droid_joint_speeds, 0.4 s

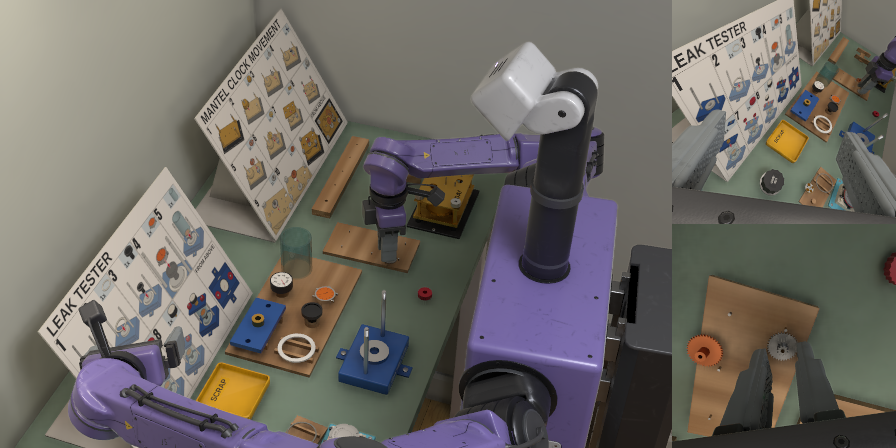R joints 144 116 25 127 29 113 144, 343 -406 34, -1 1 -100, -38 92 1, 23. L joints 146 50 29 91 22 -66 124, 563 193 343, 19 -85 -50, -94 -31 16, 94. Torso joints 786. Base. Camera 51 1129 1461, 19 -73 -66, -97 -24 0

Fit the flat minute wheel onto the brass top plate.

[0.01, 0.02, -0.04, -0.01, -0.02, -0.05, 0.02, 0.75, 0.00, 0.00, 0.00, 0.00, 0.00, 0.00, 0.00, 0.00, 0.000, 0.000, 0.000, 0.000]
